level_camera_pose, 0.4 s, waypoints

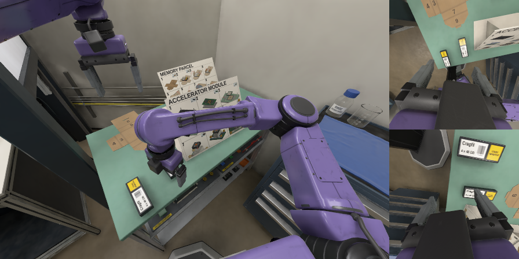R -84 416 218, 0 100 -1, -85 1 53, 94. L -210 188 359, 0 100 0, 97 0 24, 94. Camera 1427, 0 70 71, 100 0 0
R479604305500600499415501553094 L448547340500600500597500524094

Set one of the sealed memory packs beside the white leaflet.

R462613302500600500400500491094 L448547339
